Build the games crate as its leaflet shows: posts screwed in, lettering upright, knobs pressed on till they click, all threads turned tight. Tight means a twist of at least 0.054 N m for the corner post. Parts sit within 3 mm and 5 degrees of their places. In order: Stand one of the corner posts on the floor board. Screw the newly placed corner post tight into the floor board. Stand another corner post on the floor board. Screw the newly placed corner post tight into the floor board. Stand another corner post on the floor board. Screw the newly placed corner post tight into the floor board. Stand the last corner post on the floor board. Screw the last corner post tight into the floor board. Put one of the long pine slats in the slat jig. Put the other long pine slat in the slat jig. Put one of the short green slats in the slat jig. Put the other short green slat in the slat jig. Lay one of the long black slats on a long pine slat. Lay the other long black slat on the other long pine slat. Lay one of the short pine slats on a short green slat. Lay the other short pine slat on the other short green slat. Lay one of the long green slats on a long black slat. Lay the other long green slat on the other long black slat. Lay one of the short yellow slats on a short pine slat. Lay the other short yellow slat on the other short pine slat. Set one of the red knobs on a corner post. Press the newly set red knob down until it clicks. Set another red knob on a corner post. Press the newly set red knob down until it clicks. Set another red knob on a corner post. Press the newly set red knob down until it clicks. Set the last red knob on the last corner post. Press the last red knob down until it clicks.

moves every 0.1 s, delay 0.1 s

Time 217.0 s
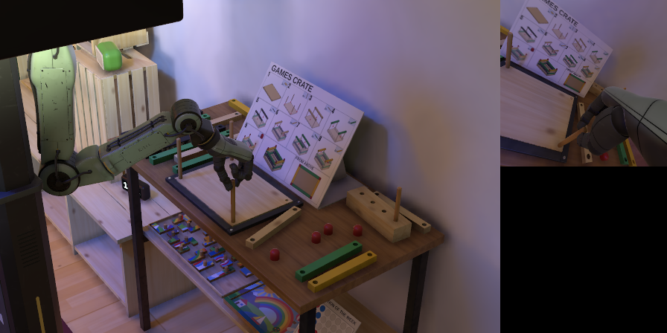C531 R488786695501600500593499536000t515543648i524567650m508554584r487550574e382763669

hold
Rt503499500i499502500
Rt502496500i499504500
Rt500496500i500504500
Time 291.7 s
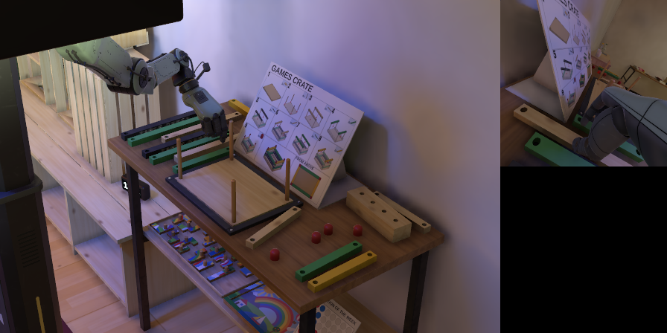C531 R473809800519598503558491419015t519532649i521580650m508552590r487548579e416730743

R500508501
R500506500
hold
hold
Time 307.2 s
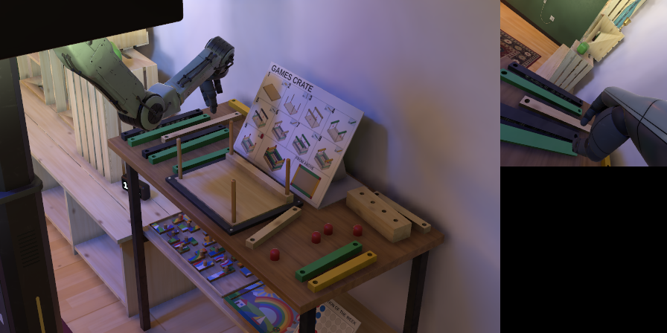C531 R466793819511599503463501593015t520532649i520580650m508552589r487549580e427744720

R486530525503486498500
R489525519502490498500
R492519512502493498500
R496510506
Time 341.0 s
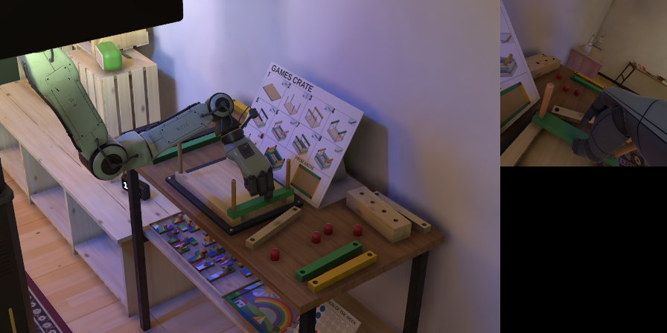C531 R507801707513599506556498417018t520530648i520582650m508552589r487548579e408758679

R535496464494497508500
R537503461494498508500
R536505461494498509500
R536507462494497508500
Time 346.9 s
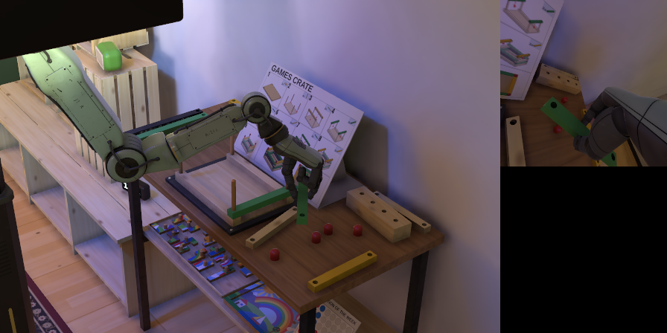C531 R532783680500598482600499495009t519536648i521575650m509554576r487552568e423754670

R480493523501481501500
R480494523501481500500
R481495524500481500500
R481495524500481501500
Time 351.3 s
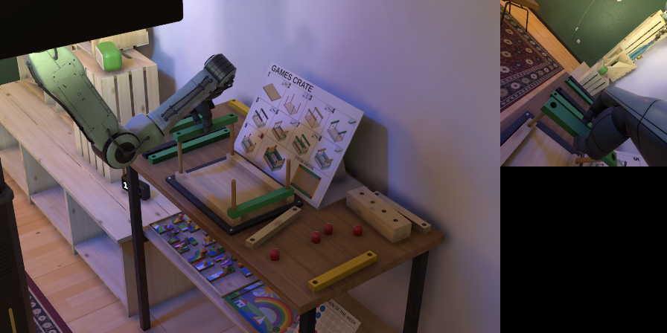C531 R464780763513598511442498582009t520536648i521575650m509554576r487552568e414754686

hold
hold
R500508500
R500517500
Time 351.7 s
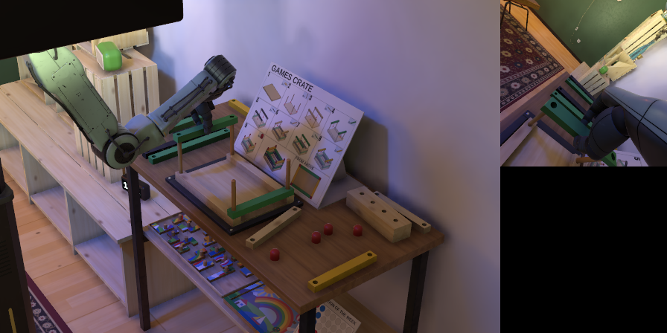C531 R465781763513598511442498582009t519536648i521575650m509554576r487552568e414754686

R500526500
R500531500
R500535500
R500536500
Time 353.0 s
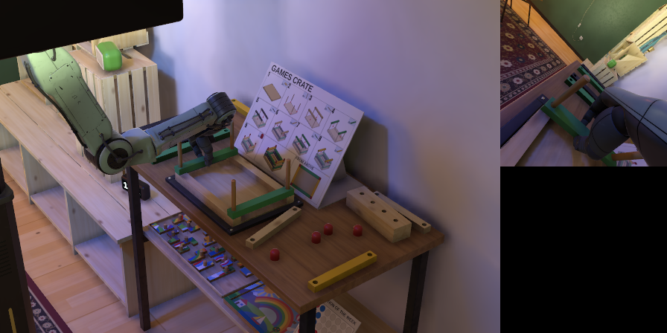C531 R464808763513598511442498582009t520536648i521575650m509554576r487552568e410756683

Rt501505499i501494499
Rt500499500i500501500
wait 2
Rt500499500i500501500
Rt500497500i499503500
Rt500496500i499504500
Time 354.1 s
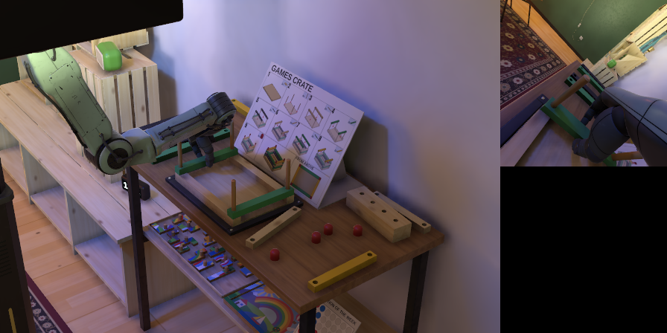C531 R464808763513598511442498582018t519530648i520582650m509553578r487551570e410756683

Rm500498505r500499506
Rm499500503r500498505
Rm499500503
R500500500t500501500i500498500m500502504
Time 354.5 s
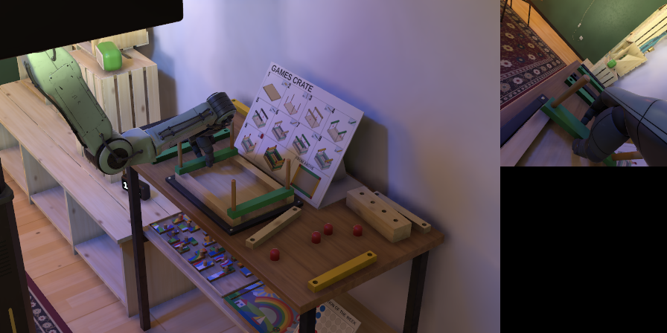C531 R464808763513598511442498582017t519530648i520582650m508550586r487549578e410756683

R500492500t501503500i501495499m500502503
R499483501t501508499i502490498m500502499r500501498
R496477510t500501500i500499500m500501501r500500501
R492476520i499503501r500500501
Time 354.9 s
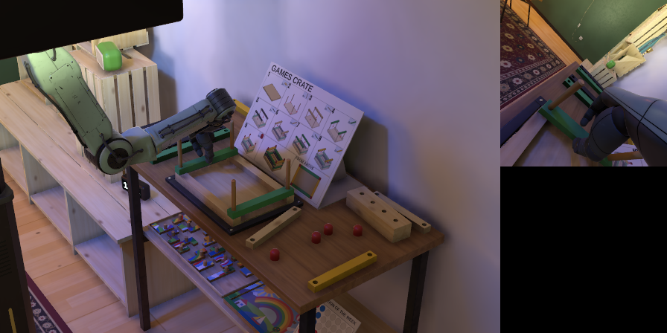C531 R464804763513598511442498582012t520534648i521577649m508552588r487548579e410756683

R488486532499500502500
R485500542498500503500
R483508545497500504500t500499500
R483511545497500504500
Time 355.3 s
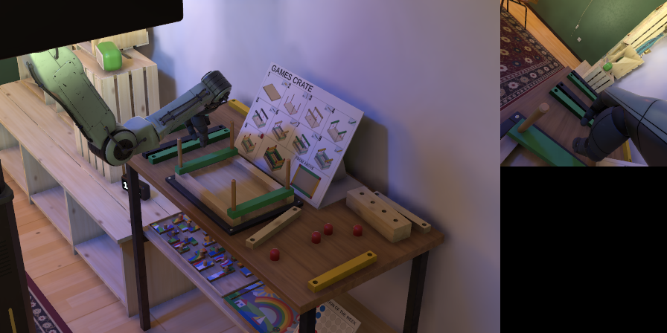C531 R459798776511599509442499582014t520533648i520580650m508553590r487548580e412753691

R484513544497500504500
R484514543497500504500
R485514540497500504500
R486513537498500504500
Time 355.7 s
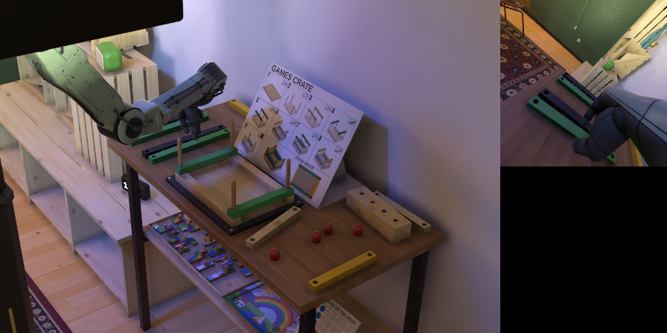C531 R452803796505600503442500582015t519532648i520580650m508553590r487548580e416745705

R489510529499500503500
R493507519
R497504509500500500500
R499501503
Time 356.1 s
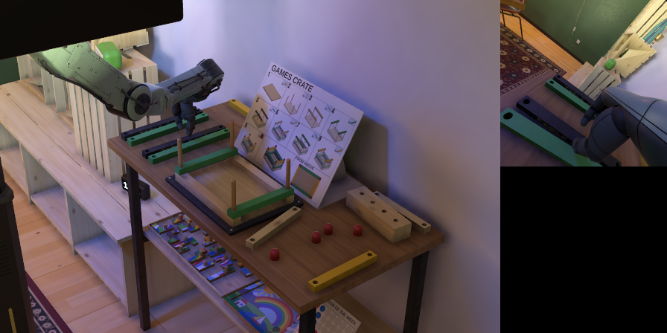C531 R447807808500600500442500582015t519532648i520580650m508553590r487548580e420736717

R500501501501500500500
hold
hold
R500504500503500502500
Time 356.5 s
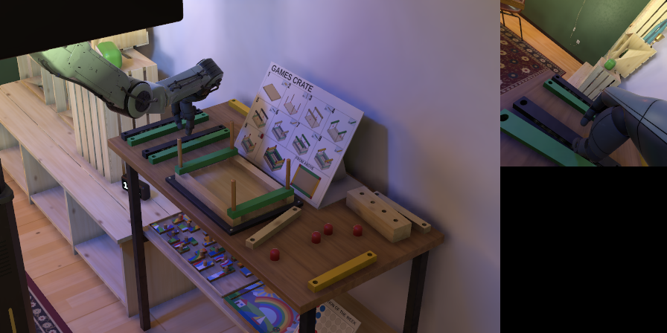C531 R446807809500600500442500582015t519532648i520580650m508553590r487548580e420736718

R499507500506500504500
R499509499507500505500
R499509499507500505500
R499510500505500504500
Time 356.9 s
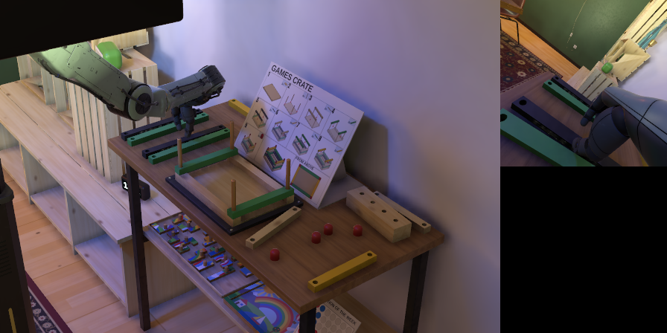C531 R446809809495600507442491581015t519532648i520580650m508553590r487548580e421737716

R500510501
R500506501
hold
hold
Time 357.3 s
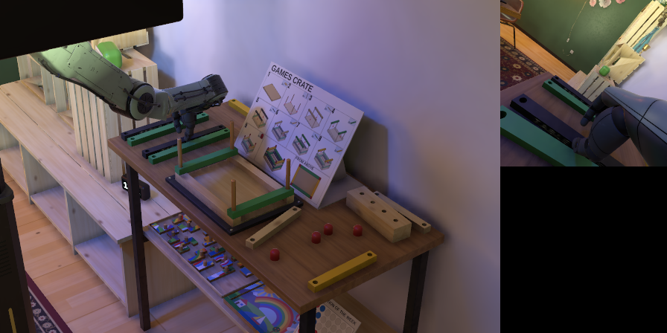C531 R445812810492599512443486581015t520532648i520580650m508553590r487548580e422736716

hold
R503503497
R505503494
R505503493t499500501
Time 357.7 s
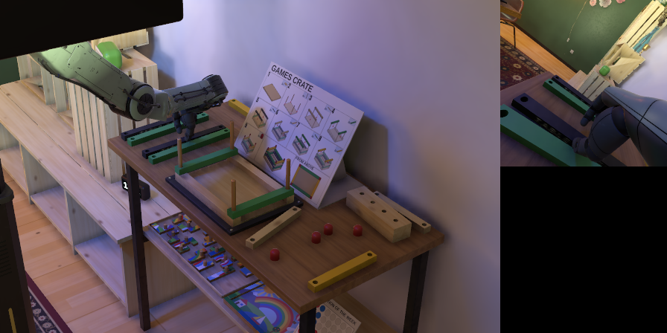C531 R446812809492599512443486581014t520533648i520580650m508553590r487548580e422736716

R504501494499500499500
R502497497496500497500t499499501
R500494501494500495500t500499500
R499493502493500495500
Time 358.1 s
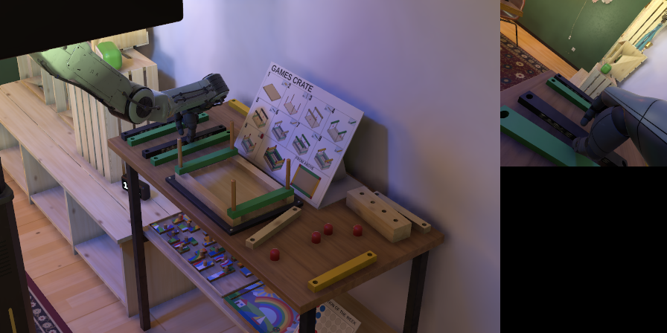C531 R447811807495600508442491581015t519532649i520580650m508553590r487548580e421738714

R499495502494500496500
R500497502496500497500
hold
hold
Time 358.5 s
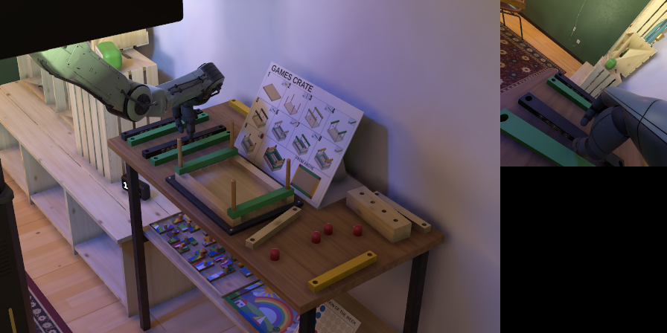C531 R447809807500600500442500582015t519532649i520580650m508553590r487548580e420737716

R500501500
R500503500
R499510502500499501500
R498517504
R498518504
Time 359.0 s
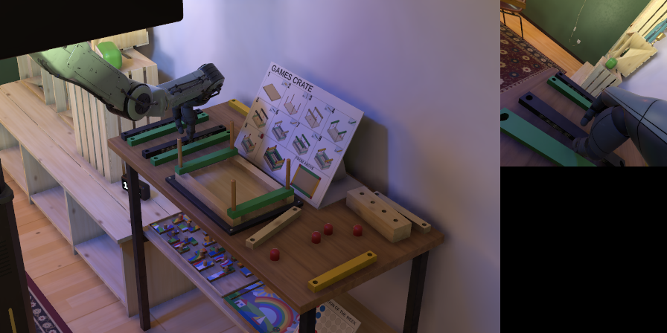C531 R447811807500600500442500581015t519532649i520580650m508553590r487548580e420736717

R498516503
R499509502
hold
hold
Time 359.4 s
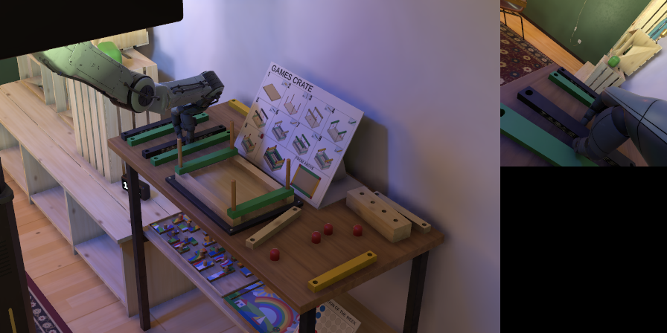C531 R446817808499600500441500581015t519532649i520580650m508553590r487548580e422733720

hold
Rt500503500i500497500
Rt501506500i501494500
Rt500506500i501493500
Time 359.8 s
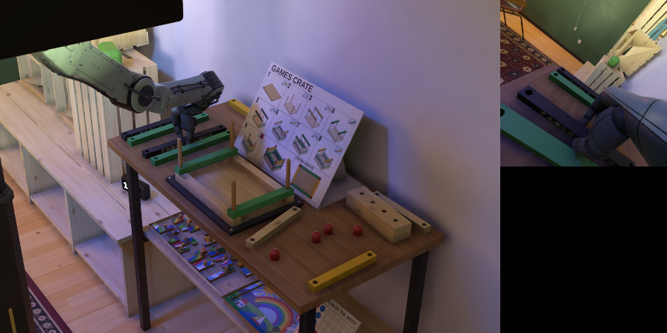C531 R446817808500600500441500581013t519533649i520579651m508553590r487548580e422733720

Rt500501499i500498499
R500502500t500509497i501490497m500500498r500500499
Rt502518494i503482494m500499496r500500496
Rt503524492i504477492
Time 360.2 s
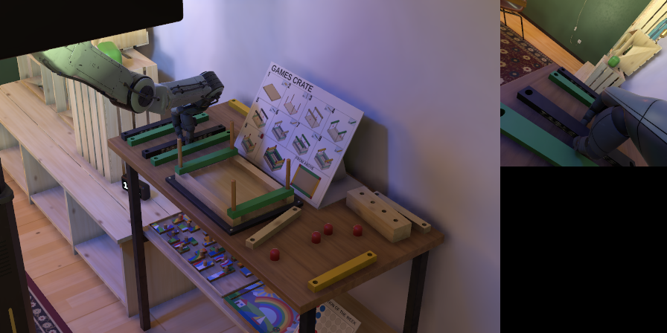C531 R446817808500600500441500581010t519535649i521576650m508553589r487548579e422733720

Rm500500496r500500496
Rt502522493m500500496r500500497
Rm500500496r500500497
Rm500500496r500501497
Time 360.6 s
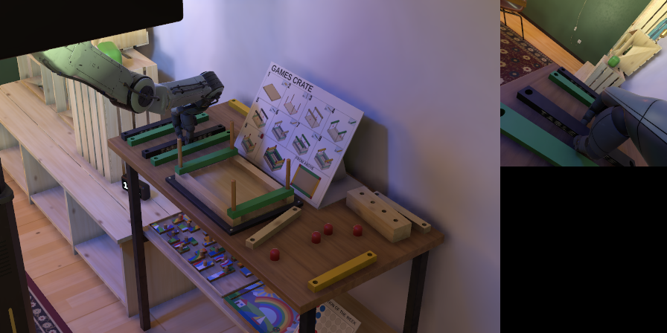C531 R446817808500600500441500581008t519536648i521575650m508552583r487549574e422733720

R501499501
R500490500m500500496r500501497
R500480500500501500500
R501475498500505500500t503522493m500501497r500501497
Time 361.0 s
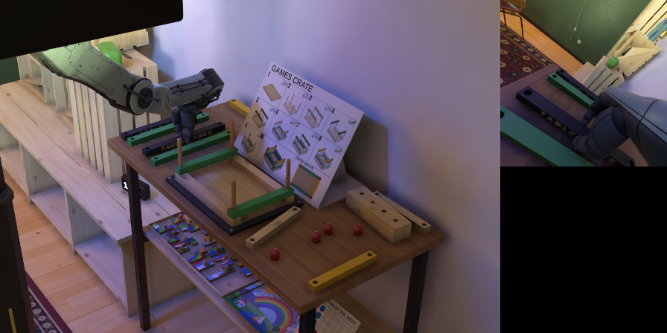C531 R446813808500600500442499581008t519536648i521575650m508553579r487550570e421734719

R501471497500509500500
R501471495500511500500
R502470492500512500500m500501499r500501499
R503468488499513500500
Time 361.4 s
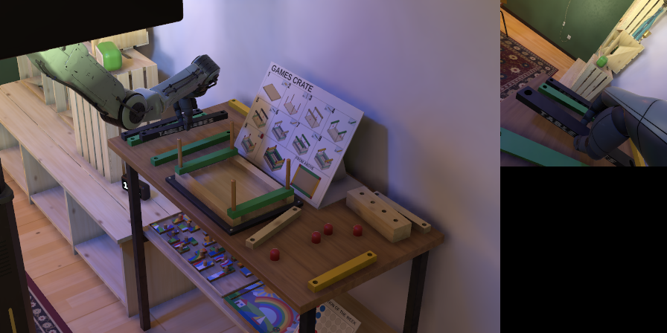C531 R447800807500600501453499588009t519536648i521575650m508554577r487551568e416741713

R505467483499515500500
R507467477500517500500
R508468473500518501500
R508470470499518501500
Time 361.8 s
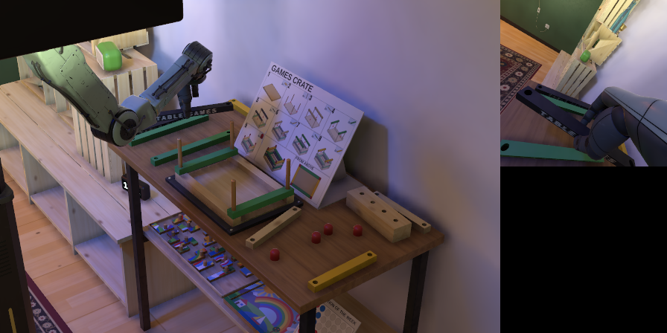C531 R449785798501600501476499597009t519536648i521575650m508554576r487551567e411748704

R509474468499518500500
R510477467499518500500
R510480465499518500500
R511483463499518500500
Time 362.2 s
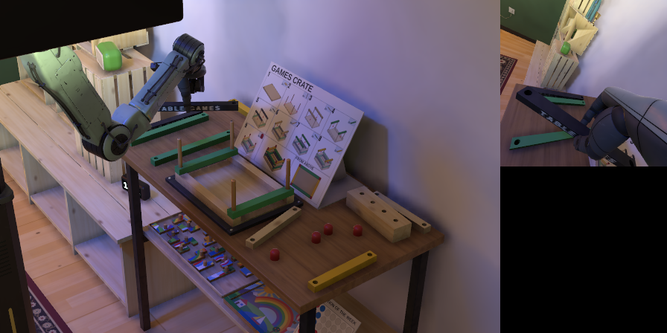C531 R453773784500600501504499600009t519537648i521575650m508554576r487551567e407754694

R511486462499518501500
R512488462499518501500
R512490461499518500500
R512493460498518500500
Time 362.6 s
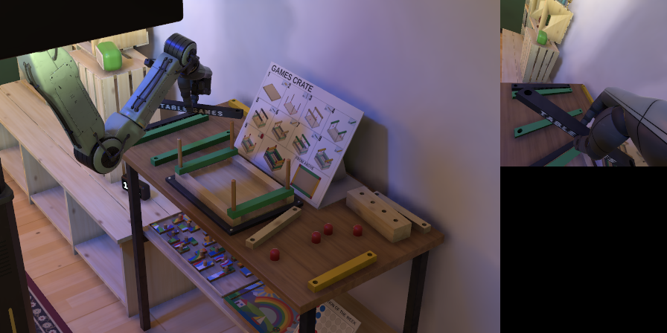C531 R457766767500600502531498595009t519537648i521575650m508554576r487551567e403758686

R512496459499518500500
R512499458499518500500
R513503457499518500500
R514506456499518500500
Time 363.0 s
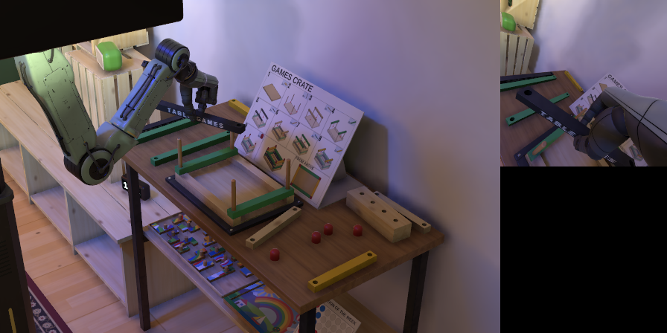C531 R462764749500600502556499583009t519537648i521575650m508554576r487551567e398761677

R513510457498518500500
R513515459498517500500
R511517464499515500500
R508516474499511500500
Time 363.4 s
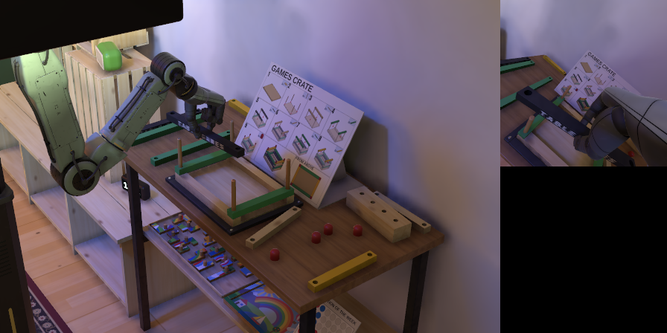C531 R467768730500600501576500565009t519536648i521575650m508554576r487551567e391763669

R505512484499507499500
hold
hold
Rt504522493
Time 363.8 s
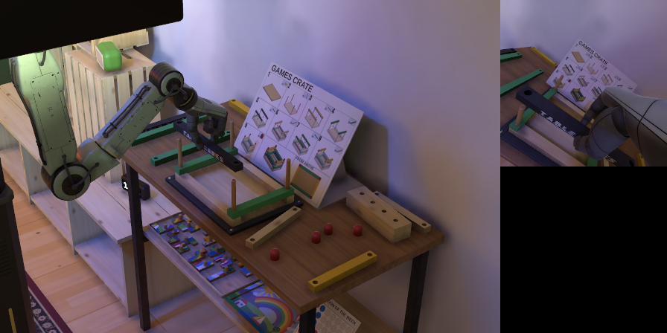C531 R469772724501600501581499558009t519537648i521575650m508554576r487551567e386763665

hold
R499505499
R498511497500501500500
R497516496
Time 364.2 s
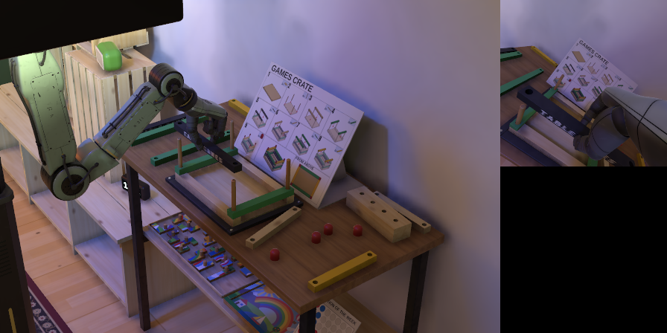C531 R469773724501600500581499558009t520536648i521575650m508554576r487551567e386763664

R497517496501501499500
R498514498501501499500
R499511499
R500508500
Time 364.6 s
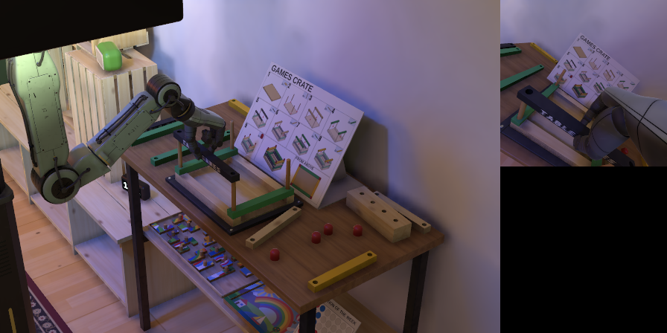C531 R468779723501600501582498557009t520536648i521575650m508554576r487551567e381764661

R500505500
hold
hold
R500501501
hold
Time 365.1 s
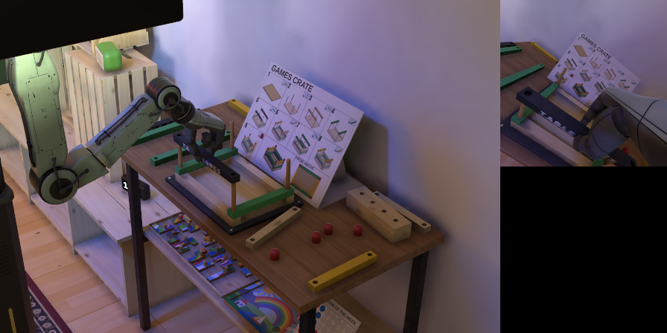C531 R468781723501600501582498557009t520536648i521575650m508554576r487551567e380764661

hold
hold
R500501500
R500502500501500500500
R500503500
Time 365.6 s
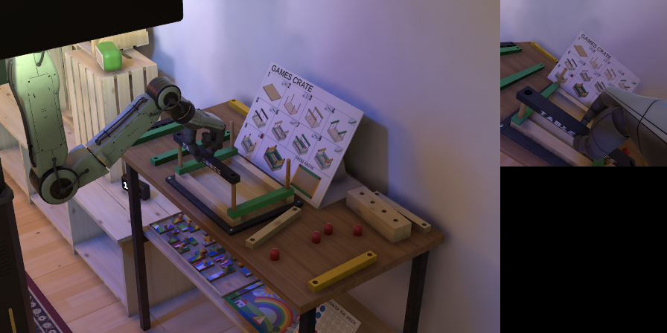C531 R468781723501600501582498557009t520536648i521575650m508554576r487551567e380764661

hold
hold
hold
R500503500
R500505500
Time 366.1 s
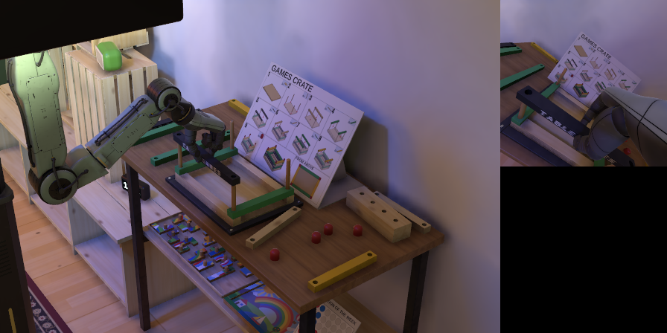C531 R468781723501600502582498557009t520536648i521575650m508554576r487551567e379764660

R500506500
R500506500
R500507500
R500507500
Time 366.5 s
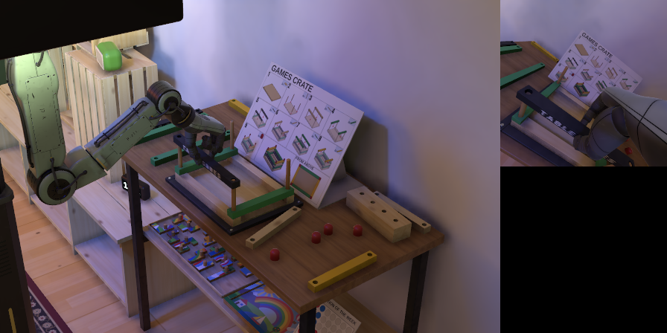C531 R468784723501600502582498557009t520536648i521575650m508554576r487551567e379764660

R500507500
R500506500
R500506500
R500506500
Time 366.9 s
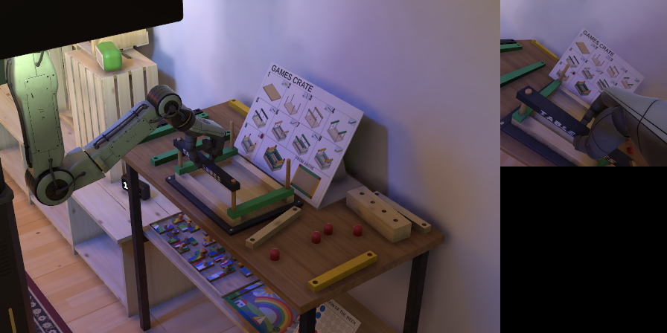C531 R468786723501600502582498557009t520536648i521575650m508554576r487551567e378764659

R500507500
R500507500
R500507500
R500506500
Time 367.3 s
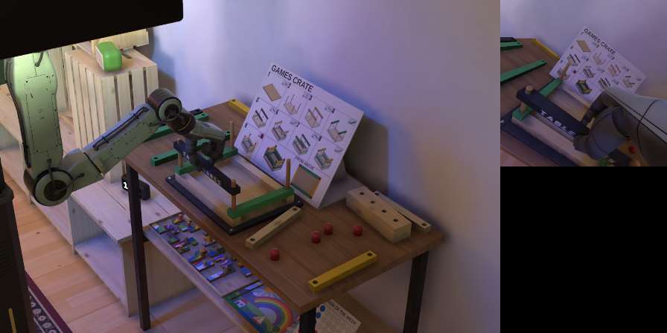C531 R468789723501600502582498557009t520536648i521575650m508554576r487551567e377764659

R500506499
R500507499
R500507500
R500506501
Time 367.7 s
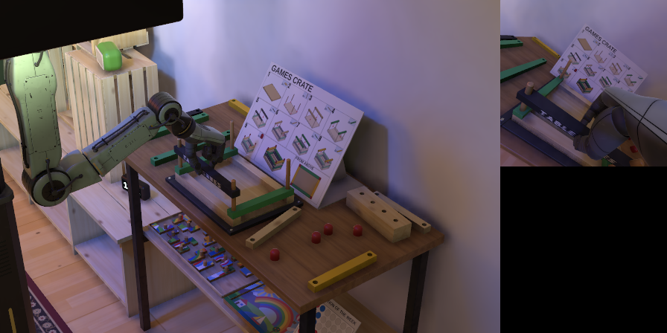C531 R468791723501600502582498557009t520536648i521575650m508554576r487551567e376764658

R500506500
R500506500
R500506500
R500507500
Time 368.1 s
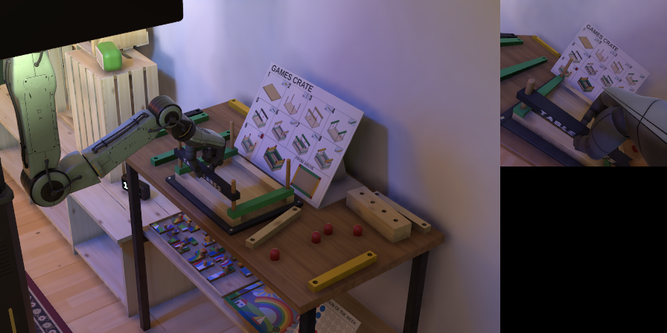C531 R468794723501600502582498557009t520536648i521575650m508554576r487551567e375764658

R500507500
R500506500
R500506500
R500507500
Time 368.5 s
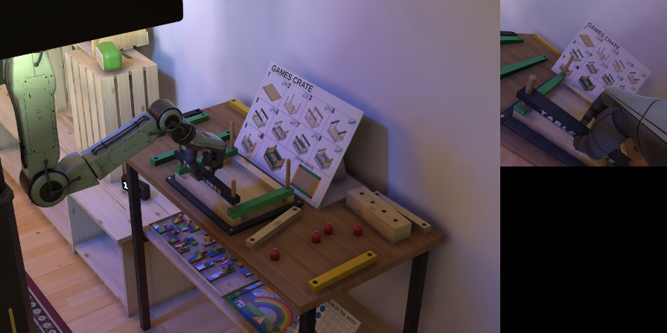C531 R468796723501600502582498557009t520536648i521575650m508554576r487551567e375764657

R500507500
R500506500
R500506500
R500507500
